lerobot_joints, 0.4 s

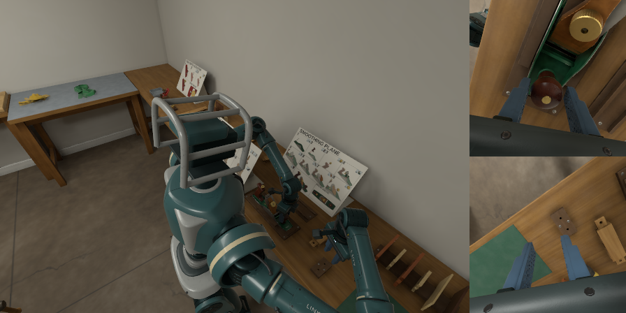R joints 89 66 -82 123 -86 96 68, 370 -265 1069, -1 1 -100, 20 98 1, 35. L joints 97 11 -120 99 -87 61 -163, 397 12 917, 0 0 -100, 93 38 0, 46. Torso joints 468. Base. Camera -92 -459 1826, 33 69 -65, 90 -43 0
{"right_j1.pos": 88.8, "right_j2.pos": 66.4, "right_j3.pos": -81.7, "right_j4.pos": 122.9, "right_j5.pos": -85.6, "right_j6.pos": 96.3, "right_j7.pos": 68.4, "right_grip.pos": 32, "left_j1.pos": 96.6, "left_j2.pos": 11.4, "left_j3.pos": -119.5, "left_j4.pos": 99.0, "left_j5.pos": -87.4, "left_j6.pos": 61.3, "left_j7.pos": -162.5, "left_grip.pos": 42, "t1.pos": 467.9, "forward.pos": 0.0, "left.pos": 0.0, "turn_left.pos": 0.0}

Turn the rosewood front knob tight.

{"right_j1.pos": 88.8, "right_j2.pos": 66.4, "right_j3.pos": -81.7, "right_j4.pos": 122.9, "right_j5.pos": -85.6, "right_j6.pos": 96.3, "right_j7.pos": 68.4, "right_grip.pos": 32, "left_j1.pos": 96.6, "left_j2.pos": 11.4, "left_j3.pos": -119.5, "left_j4.pos": 99.2, "left_j5.pos": -87.4, "left_j6.pos": 61.3, "left_j7.pos": -139.1, "left_grip.pos": 42, "t1.pos": 467.9, "forward.pos": 0.0, "left.pos": 0.1, "turn_left.pos": 0.0}
